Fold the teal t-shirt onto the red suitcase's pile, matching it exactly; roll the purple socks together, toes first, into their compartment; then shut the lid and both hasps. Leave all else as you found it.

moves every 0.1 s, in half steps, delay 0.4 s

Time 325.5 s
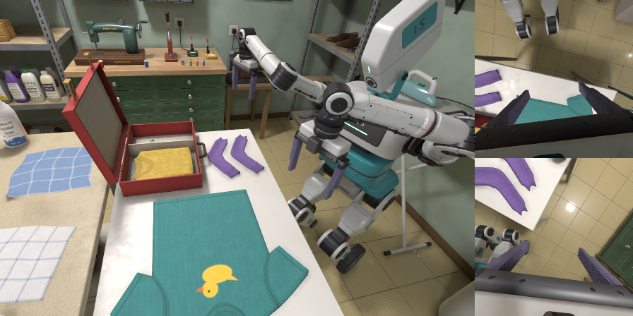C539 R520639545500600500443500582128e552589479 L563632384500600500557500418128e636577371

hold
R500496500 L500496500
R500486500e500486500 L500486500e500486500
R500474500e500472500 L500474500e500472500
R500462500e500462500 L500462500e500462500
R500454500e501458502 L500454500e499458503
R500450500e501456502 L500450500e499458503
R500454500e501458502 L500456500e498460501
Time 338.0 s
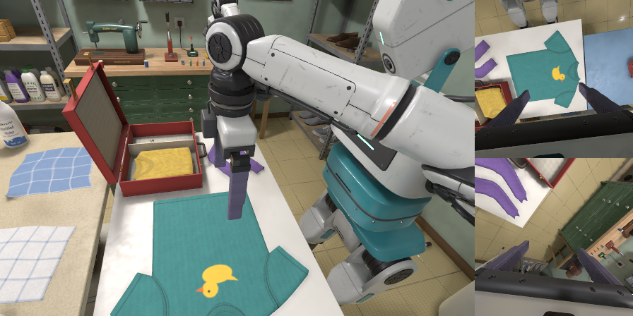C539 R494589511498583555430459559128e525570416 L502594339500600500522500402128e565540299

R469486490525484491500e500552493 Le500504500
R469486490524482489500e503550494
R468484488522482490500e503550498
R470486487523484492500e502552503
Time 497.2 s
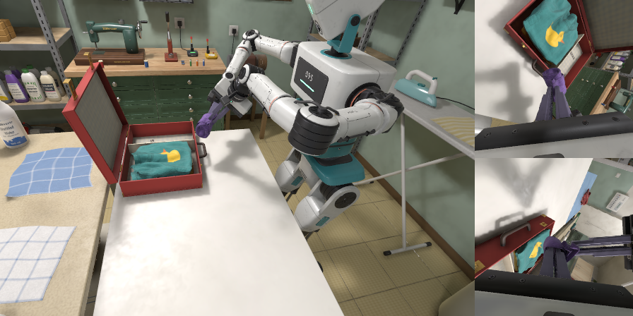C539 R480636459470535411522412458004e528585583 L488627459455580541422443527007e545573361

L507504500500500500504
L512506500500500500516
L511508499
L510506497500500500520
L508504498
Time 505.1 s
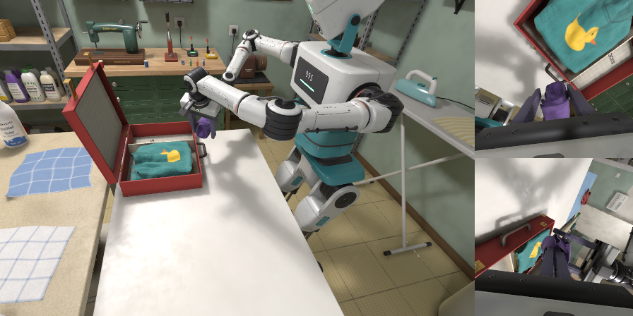C539 R480636459470535411522412458004e528585583 L480642457504594535406491533068e533580384

L500500500500500500497
L500500500500500500497
L500500500500500500497
L500500500500500500497
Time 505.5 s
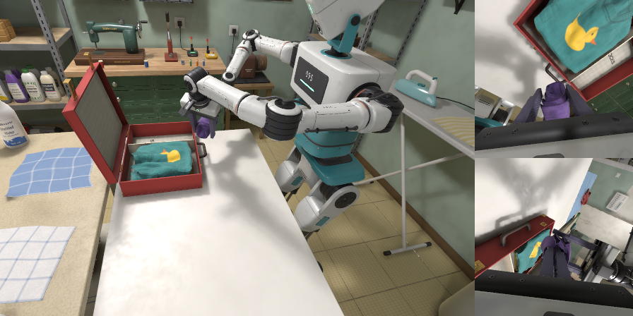C539 R480636459470535411522412458004e528585583 L480642457504594535406491533062e533580384

L500500500500500500497
L500500500500500500497
hold
L500500500500500500497
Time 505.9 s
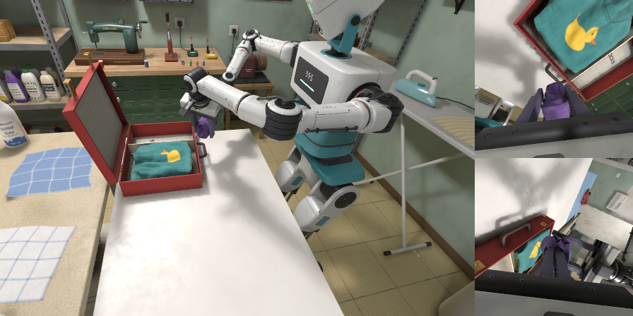C539 R480636459470535411522412458004e528585583 L480642457504594535406491533056e533580384

hold
L500500500500500500497
hold
L500500500500500500497
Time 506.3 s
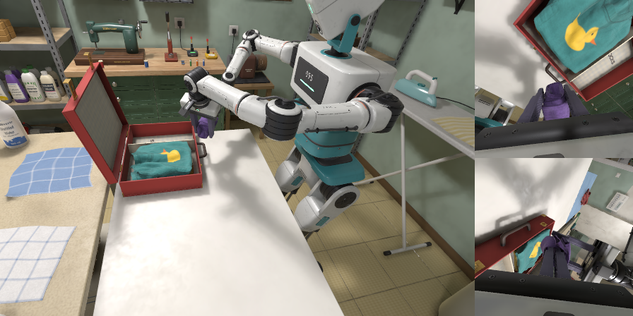C539 R480636459470535411522412458004e528585583 L480642457504594535406491533052e533580384

hold
L500500500500500500497
hold
hold
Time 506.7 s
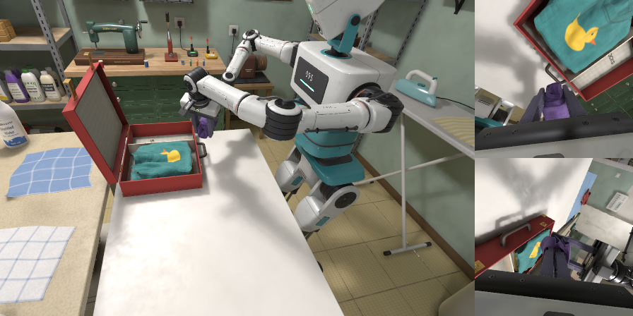C539 R480636459470535411522412458004e528585583 L480642457504594535406491533046e533580384

hold
L503500501500500500497
hold
L502500499500500500497
hold
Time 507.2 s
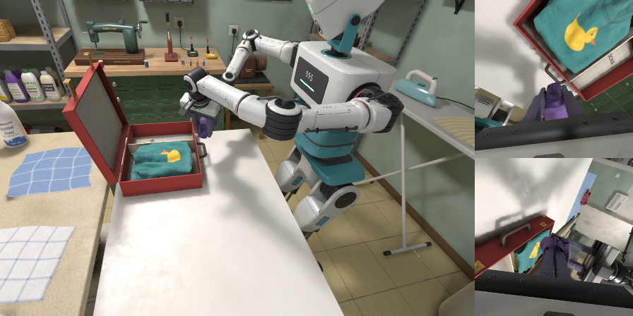C539 R480636459470535411522412458004e528585583 L480642457503594535406491533040e533580384

L502500499499500498497
hold
L503502501500502500497
hold
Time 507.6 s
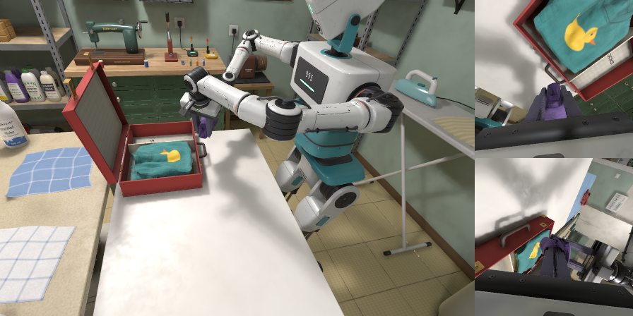C539 R481636459470535411522412458004e528585583 L480642457503594535406491532036e533580383

L502500499501500497497
hold
hold
hold
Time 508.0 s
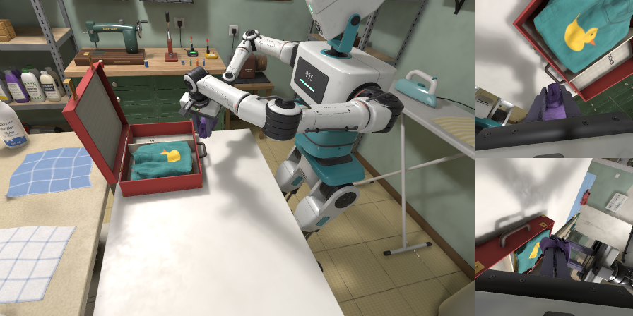C539 R481636459470535411522412458004e528585583 L479642457503594535406491532035e533580383

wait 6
R498500501500502500510
R498500501500502500506
hold
hold
L504500502500502500497
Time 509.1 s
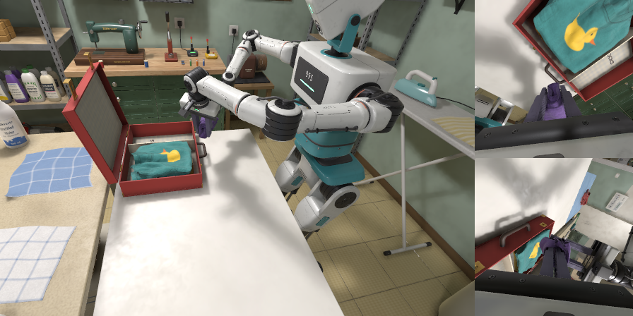C539 R481636459470535411522412458004e528585583 L479642457503593535406491532035e533580384

L504500502500502500497
hold
R498500501 L502498503500500500497
L502498503500500500497
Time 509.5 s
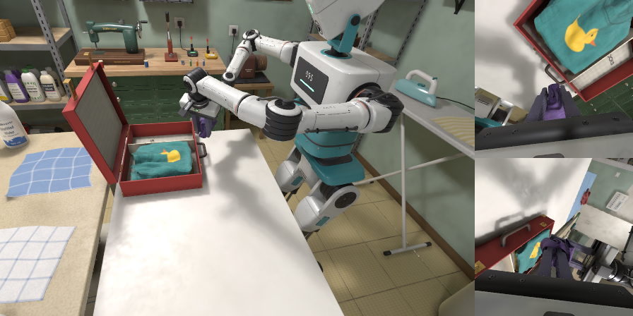C539 R480636459470535411521412458010e528585583 L479642457503594535406491532033e533580383

R499498503
R499498503 L504500502502502499497
R499498503
R500498504 L503500501500500500497
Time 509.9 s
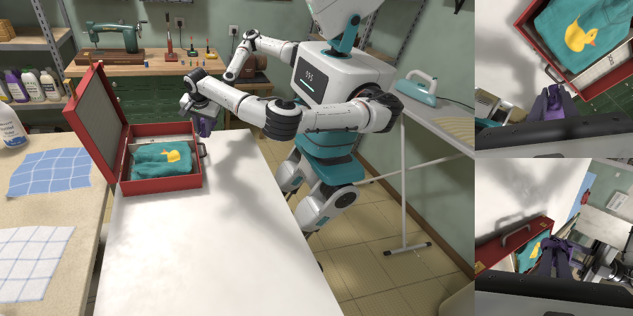C539 R481636459470535411521412458010e529585584 L479642457503594535406491532030e533580383

R500498504
R502498503 L501500502500500500497
hold
R501500502 L500500500500502500497
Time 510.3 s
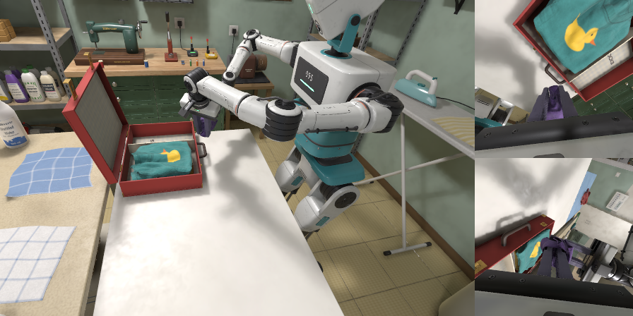C539 R481635460469535411521412458010e529585584 L480642457503594535406491532026e534580383

hold
L500500500500500500497
hold
L500500500500500500497
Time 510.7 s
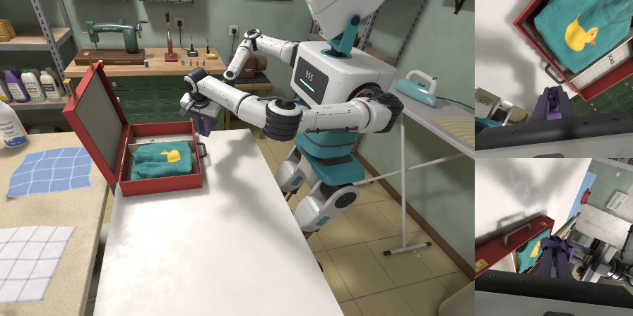C539 R481635461469535411521412458010e530585585 L480642457503594535406491532021e534580383

hold
L500500500500500500497
hold
L500500500500500500497
